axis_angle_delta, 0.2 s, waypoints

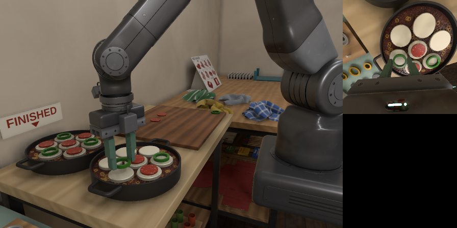R 444 237 72, 0 0 -100, -31 -95 0, 40. Base. Camera 140 616 320, 41 -87 -29, -91 -42 -1

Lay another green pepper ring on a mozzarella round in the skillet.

position: 0.1 0.6 -0.3; rotation: 1.00 0.08 -0.02 0.4; gripper: 3.9
base: 0.0 0.0 0.0
